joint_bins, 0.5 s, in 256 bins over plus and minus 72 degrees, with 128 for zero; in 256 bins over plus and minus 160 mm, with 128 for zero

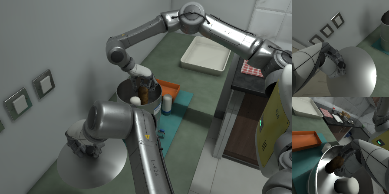R joints 104 39 -116 61 -49 106 7, 617 -179 1107, 0 0 -100, -92 -40 0, 45, tips 14 20 134, 26 82 136, 7 82 135, -11 45 62. L joints 73 78 -52 121 77 -72 46, 637 272 1220, 0 0 -100, -96 30 0, 22, tips 15 -30 134, 25 -69 135, 7 -68 136, -11 -63 131. Torso joints 782. Base. Camera 371 621 1775, 21 -73 -65, -96 -28 1

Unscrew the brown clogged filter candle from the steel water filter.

121 149 129 142 167 90 211 121 128 126 128 128 129 128 128 129 128 128 127 133 128 128 128 128 128 128 128 18 128 128 128 128 128 128 128 128 128 128 128 128 128 128 128 128
